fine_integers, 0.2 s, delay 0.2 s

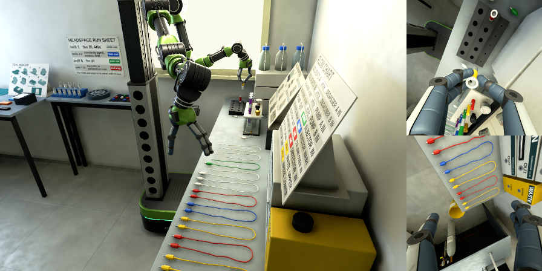R 342 -879 322, 17 -27 -95, 91 -33 26, 126, tips 0 -75 146, 12 74 147, -12 74 147. L 519 187 239, -9 -3 -100, 94 32 -9, 4, tips 0 12 144, 12 -9 146, -12 -10 146. Base. Camera 499 -1583 757, -13 87 -47, 99 13 -3
34184,-87852,32225,23284,15872,-178,12610,0,-7485,14559,1152,7364,14674,-1152,7364,14673,51892,18688,23927,-17949,-25112,1133,381,0,1156,14425,1151,-915,14601,-1151,-954,14583,0,0,0

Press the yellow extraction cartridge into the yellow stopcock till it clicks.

34134,-87847,32225,23282,15869,-178,12610,0,-7483,14560,1152,7360,14675,-1152,7360,14675,55181,6883,25893,-19409,-23810,1233,0,0,334,14077,1151,-206,14291,-1151,-304,14304,-8,-9,-1
